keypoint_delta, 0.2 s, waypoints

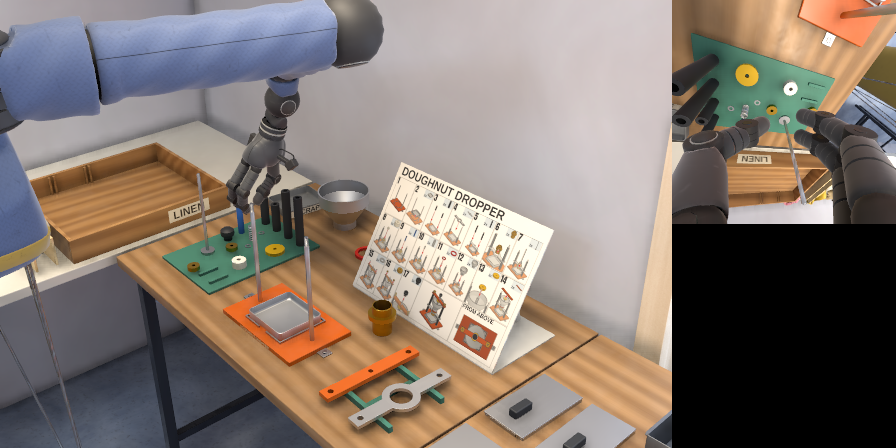R -229 866 1714, -35 94 5, -58 -18 -80, 32, tips 0 -30 175, 15 25 176, -15 25 176. Base. Camera 1036, -2 48 88, 100 3 0

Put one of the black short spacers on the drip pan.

R509514555485496508485493498t500498502i500506502m500506502 B500500500
